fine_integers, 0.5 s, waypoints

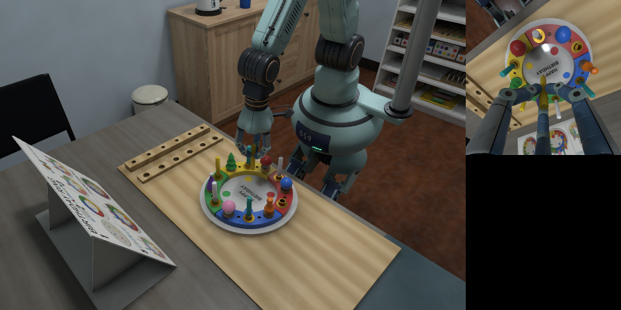R 393 36 169, 0 -1 -100, 87 49 -1, 8, tips 0 -11 146, 10 6 146, -11 6 146. Base. Camera 934 518 744, -54 -56 -63, -72 69 0
39324,3610,16880,15881,27044,-142,792,0,-1111,14586,1008,584,14610,-1149,633,14579,0,0,0

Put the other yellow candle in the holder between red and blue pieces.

38831,14394,13357,16057,26992,32,0,0,-333,14243,-6,34,14083,-133,58,14046,-13,-2,1
